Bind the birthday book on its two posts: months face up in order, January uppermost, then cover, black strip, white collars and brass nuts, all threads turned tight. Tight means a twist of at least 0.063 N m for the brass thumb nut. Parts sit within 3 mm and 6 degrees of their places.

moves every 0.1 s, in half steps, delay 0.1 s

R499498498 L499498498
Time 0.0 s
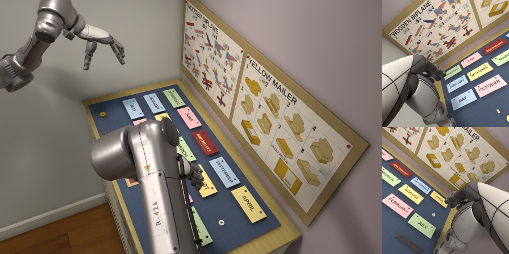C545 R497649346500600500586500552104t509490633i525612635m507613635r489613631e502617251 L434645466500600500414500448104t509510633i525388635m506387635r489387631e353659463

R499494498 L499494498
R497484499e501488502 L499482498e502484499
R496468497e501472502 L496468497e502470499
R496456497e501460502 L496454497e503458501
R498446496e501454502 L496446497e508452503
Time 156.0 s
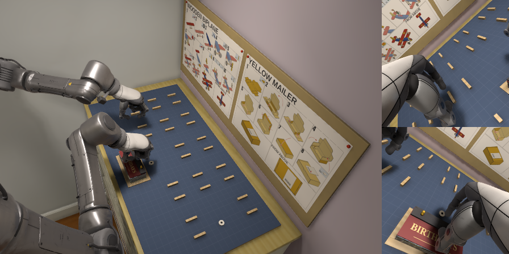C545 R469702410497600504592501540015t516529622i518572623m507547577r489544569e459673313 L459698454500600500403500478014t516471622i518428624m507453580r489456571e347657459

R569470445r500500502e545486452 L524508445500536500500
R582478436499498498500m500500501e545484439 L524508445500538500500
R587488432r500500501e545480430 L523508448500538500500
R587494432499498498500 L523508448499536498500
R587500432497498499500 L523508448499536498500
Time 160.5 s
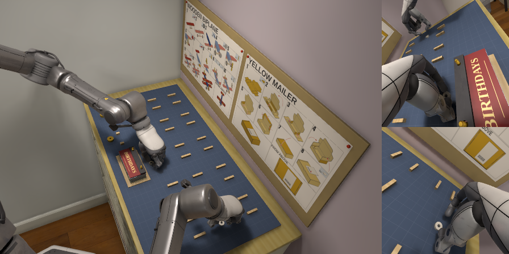C545 R538710360500600500589500545015t516529622i518573623m507547580r489544571e483654265 L478715416500600500426500567003t517463622i519435625m507453580r489456571e379650462

Lt500498499i500503498m500500499
Lt500496498i501505497m500500496r500500497
hold
L496494502t500495499m500500496r500500497
L495484503499496498500t500495499m500500497r500500497
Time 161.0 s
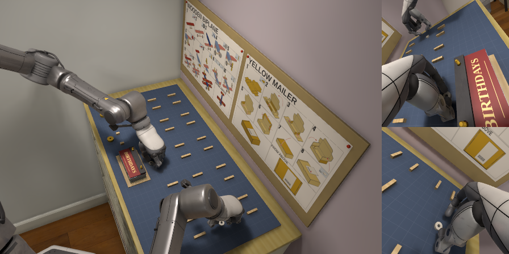C545 R538710360500600500589500545015t516529622i518573623m507547580r489544571e483654265 L478715416500600500426500567002t517463622i519437623m507453576r489456568e379649462

L491470504499488498500t500495499m500500497r500500497
L483456506500478500500t500496499m500500497r500499497
L479450508500470500500
L478452509500466500500i500504499m500500497r500499498
L477456512500466500500
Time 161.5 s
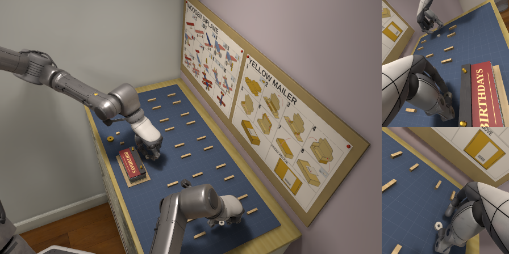C545 R538710360500600500589500545015t516529622i518573623m507547580r489544571e483654265 L474703418500600500412500547002t517463622i519436624m507453571r489455563e371652462

L478460513500466500500t500495499m500499498r500499498
L479466511500466500500
L479468511500466500500t500495498i501505498
L479472511500466500500
L479476511503466501500
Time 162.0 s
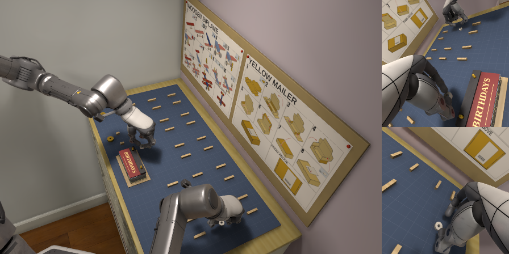C545 R538710360500600500589500545015t516529622i518573623m507547580r489544571e483654265 L469696421501600499402501521002t518462622i519436624m507452570r489454562e363657459

L478482509503464501500
L478486509500466500500
L478498509500468500500
L480516510501468502500
L483528506501476502500
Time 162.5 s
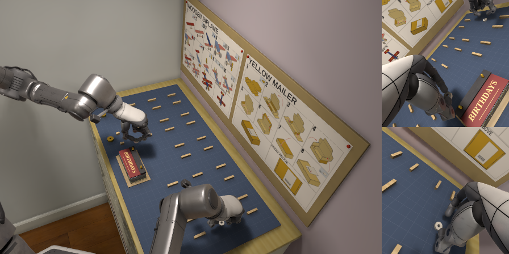C545 R538710360500600500589500545015t516529622i518573623m507547580r489544571e483654265 L464694424500600500401500489002t518462622i519436624m507452570r489454562e357664451

L490528503502488499500
L496522500502496499500t500496499
L497510499t500497499i501504498m500500501r500500501
Lt500497499m500500502r500501502
Lt499497499i500503499m500500503
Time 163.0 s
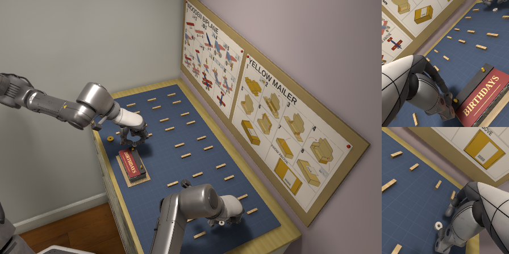C545 R538710360500600500589500545015t516529622i518573623m507547580r489544571e483654265 L463699424500600500401500483002t517463622i519437624m507452571r489455563e355666448

Lt500497499r500501502
R497504499 L495498498
R498516501 L492498493
R496524502 L489500492
R498522501 L489506492
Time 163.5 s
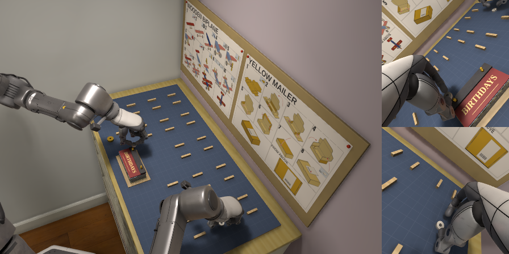C545 R538714360500600500589500545015t516529622i518573623m507547580r489544571e482655266 L461699423500600500401500483002t518463622i519436624m507452573r489456565e355667447

R498514501 L493508495e497498504
R498508501 L496506497e500496504
R497504499 L498504501
L498508501
L497510499
